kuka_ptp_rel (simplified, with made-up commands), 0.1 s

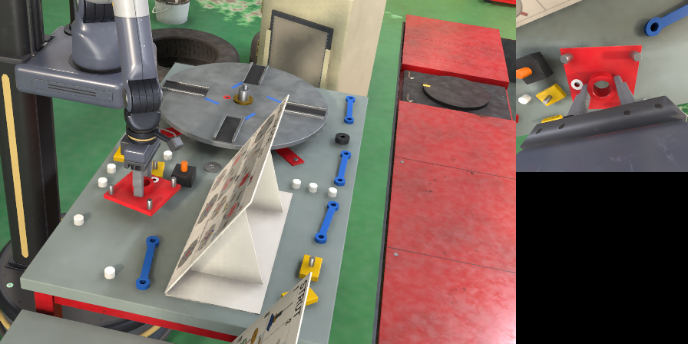R joints 57 52 96 1 32 -58, 292 -356 66, 1 0 -100, 0 -100 0, 46. Torso joints 584. Base. Camera 710 -1620 1011, -11 82 -56, 98 19 9

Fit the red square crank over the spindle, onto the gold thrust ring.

PTP_REL {A1 0.11, A2 -0.14, A3 0.06, A4 0.00, A5 0.08, A6 -0.11}
GRIP(36.3)
